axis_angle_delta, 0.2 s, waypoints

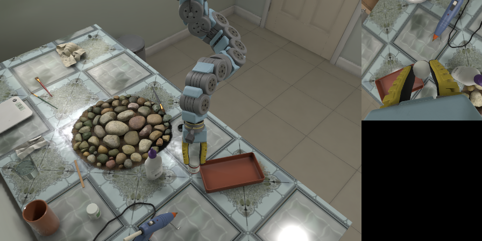R 389 377 211, 26 36 -89, 82 -58 1, 35. Base. Camera 773 785 1085, -40 -51 -76, -79 61 1

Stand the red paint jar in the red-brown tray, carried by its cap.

position: -5.0 1.6 -1.6; rotation: 0.06 0.08 1.00 5.0; gripper: 2.5
base: 0.0 0.0 0.0
